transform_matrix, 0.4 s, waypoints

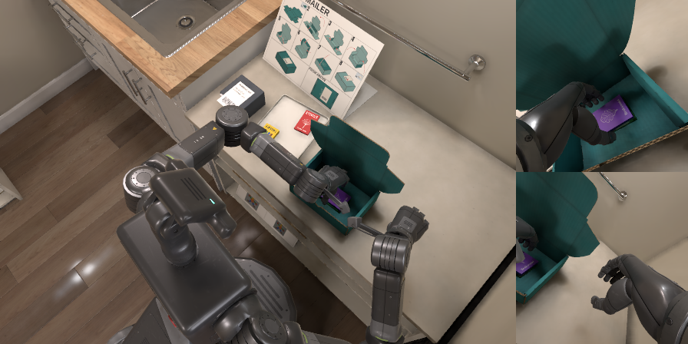R 500 -228 954, 17 4 -98, 96 22 18, 40, tips 15 19 124, 21 75 126, 3 74 125, -13 75 121, -28 77 109. L 491 -12 823, 0 0 -100, -99 -13 1, 69, tips 15 -5 124, 21 -88 125, 4 -89 125, -13 -89 122, -27 -87 110. Base. Camera 65 -318 1979, 22 40 -89, 78 -63 -9
right matrix: -0.225 0.959 0.171 0.500 0.974 0.221 0.042 -0.228 0.003 0.176 -0.984 0.954; gripper: 0.040; thumb: 0.015 0.019 0.124; index: 0.021 0.075 0.126; middle: 0.003 0.074 0.125; ring: -0.013 0.075 0.121; little: -0.028 0.077 0.109
left matrix: 0.134 -0.991 -0.005 0.491 -0.991 -0.134 -0.003 -0.012 0.003 0.005 -1.000 0.823; gripper: 0.069; thumb: 0.015 -0.005 0.124; index: 0.021 -0.088 0.125; middle: 0.004 -0.089 0.125; ring: -0.013 -0.089 0.122; little: -0.027 -0.087 0.110
base: 0.000 0.000 0.000

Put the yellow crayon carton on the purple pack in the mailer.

right matrix: -0.225 0.959 0.171 0.500 0.974 0.221 0.042 -0.227 0.003 0.176 -0.984 0.954; gripper: 0.041; little: -0.027 0.077 0.110
left matrix: -0.113 -0.993 0.021 0.464 -0.993 0.112 -0.035 0.071 0.033 -0.025 -0.999 0.898; thumb: 0.015 -0.004 0.124; middle: 0.004 -0.088 0.125; little: -0.028 -0.091 0.108
